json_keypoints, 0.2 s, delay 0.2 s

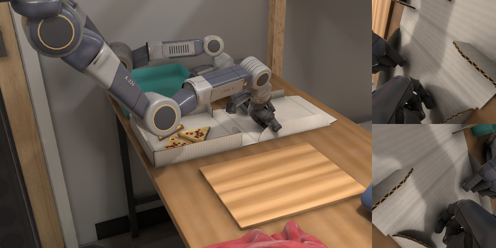R 657 -88 10, 51 -28 -81, 0 94 -33, 22, tips 17 17 110, 18 66 106, 7 43 70, -10 40 63, -21 39 56. L 657 93 10, 50 29 -82, -1 95 32, 24, tips 16 -16 109, 17 -66 106, 6 -44 71, -10 -40 63, -21 -40 57. Base. Camera 48 -1061 621, 29 84 -46, 94 -35 -5
{"right": {"points": [595.8, -54.1, 107.9, 656.5, -108.3, 17.1, 656.6, -68.2, 3.1], "thumb": [17.2, 17.0, 109.6], "index": [17.6, 65.8, 105.9], "middle": [6.6, 43.2, 70.5], "ring": [-9.7, 39.8, 62.6], "little": [-20.6, 38.9, 56.3]}, "left": {"points": [596.5, 58.8, 107.8, 656.4, 114.0, 17.0, 657.0, 72.5, 2.7], "thumb": [15.9, -16.3, 109.2], "index": [17.5, -66.5, 106.3], "middle": [6.4, -43.8, 71.0], "ring": [-10.0, -40.0, 62.7], "little": [-21.0, -39.6, 56.6]}, "base": [0.0, 0.0, 0.000]}

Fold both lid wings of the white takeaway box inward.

{"right": {"points": [596.7, -51.5, 104.2, 657.1, -91.3, 7.5, 657.0, -65.5, 0.5], "thumb": [16.5, 30.5, 103.4], "index": [17.8, 64.1, 103.7], "middle": [6.6, 43.2, 65.5], "ring": [-9.7, 39.8, 58.6], "little": [-20.7, 39.7, 52.6]}, "left": {"points": [596.9, 57.0, 102.8, 656.3, 94.6, 5.0, 656.5, 74.1, -0.5], "thumb": [17.4, -32.5, 102.6], "index": [17.7, -62.3, 104.5], "middle": [6.4, -43.8, 65.9], "ring": [-10.0, -40.1, 58.8], "little": [-20.9, -39.7, 53.3]}}
